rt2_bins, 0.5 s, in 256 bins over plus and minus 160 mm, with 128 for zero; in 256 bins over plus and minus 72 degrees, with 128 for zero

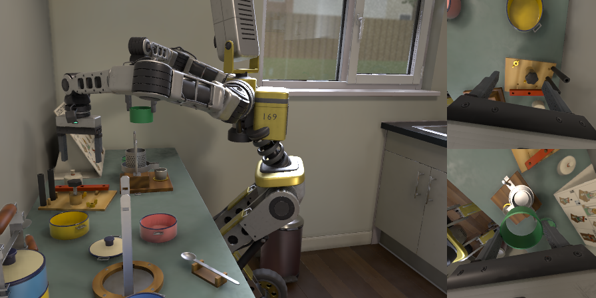R 382 58 270, 0 -1 -100, 100 -8 0, 80. L 460 340 162, 0 0 -100, 100 6 0, 90. Base. Camera -85 1312 465, 13 -96 -25, -99 -14 3

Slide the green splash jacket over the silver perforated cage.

0 136 154 83 129 128 144 75 128 128 128 128 128 128 47 128 128 128
